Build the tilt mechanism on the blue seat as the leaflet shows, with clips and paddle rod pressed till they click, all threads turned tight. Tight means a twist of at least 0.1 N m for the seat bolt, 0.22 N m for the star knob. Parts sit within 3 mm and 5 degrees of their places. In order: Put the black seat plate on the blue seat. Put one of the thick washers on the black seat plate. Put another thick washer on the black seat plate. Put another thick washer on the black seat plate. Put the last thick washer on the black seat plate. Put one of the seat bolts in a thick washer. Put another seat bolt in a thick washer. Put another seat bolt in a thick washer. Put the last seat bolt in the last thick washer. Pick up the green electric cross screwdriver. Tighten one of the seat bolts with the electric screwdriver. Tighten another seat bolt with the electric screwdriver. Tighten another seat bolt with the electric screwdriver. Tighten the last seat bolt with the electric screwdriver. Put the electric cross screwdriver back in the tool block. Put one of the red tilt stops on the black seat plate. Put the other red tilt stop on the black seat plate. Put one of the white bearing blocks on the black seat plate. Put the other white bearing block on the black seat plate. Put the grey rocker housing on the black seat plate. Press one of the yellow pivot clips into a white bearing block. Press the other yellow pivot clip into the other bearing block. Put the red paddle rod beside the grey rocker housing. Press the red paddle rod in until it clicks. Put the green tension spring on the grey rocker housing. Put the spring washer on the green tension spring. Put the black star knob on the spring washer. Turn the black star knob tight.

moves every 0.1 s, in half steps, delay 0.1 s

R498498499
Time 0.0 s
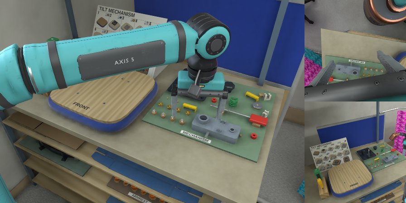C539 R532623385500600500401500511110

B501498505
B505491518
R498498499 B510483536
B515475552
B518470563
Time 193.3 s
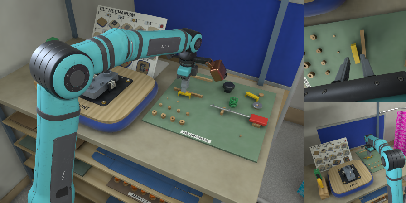C539 R538674485501600500540500591028

R499514502
R499526502
R500530500
R498528499502498501500
R499520497
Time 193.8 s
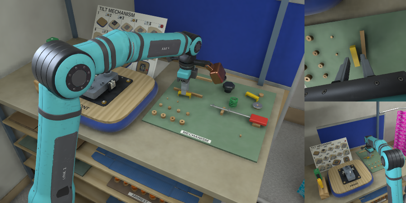C539 R538679486500600500540500592028

hold
R499504497500500500500
hold
R498498499500500500480
hold
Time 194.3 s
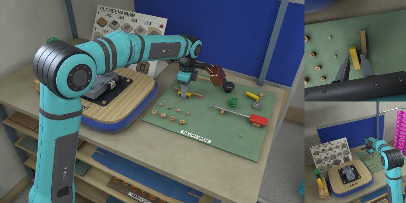C539 R538681486500600500540500592017

R496496498500500500500
hold
R499496497
hold
hold
hold
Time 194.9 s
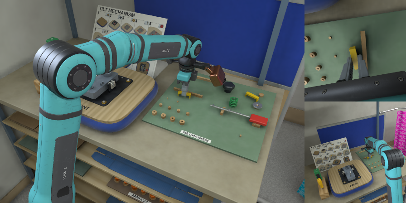C539 R538681486500600500540500592014

R498486499
R496474498
R489456499500496500500
R475440500500492500500
R455430503500482500500
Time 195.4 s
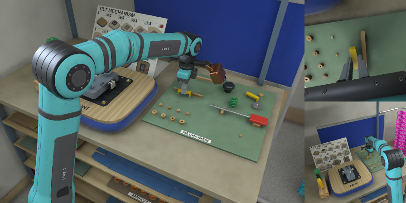C539 R537676486500600500538500592014

R431428505500472500500
R408436509500462500500
R389444510500456500500
R380452511500452500500
R375456511502450501500
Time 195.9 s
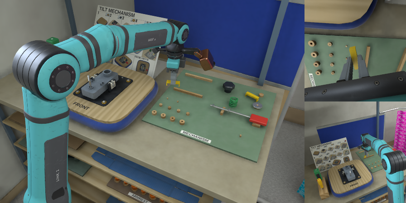C539 R520664488501600499516500599014

R376458509502448501500
R376458509502448501500
R375456511502448501500
R372456512499448502500
R373456510499450502500
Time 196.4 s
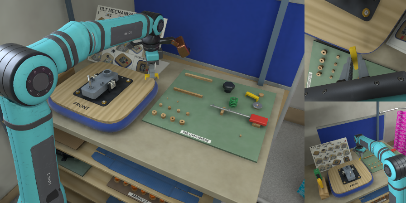C539 R497657490501600500481500598014

R375458511499450502500
R375458511502450501500
R375462511502448501500
R375468511502448501500
R375476511500448500500
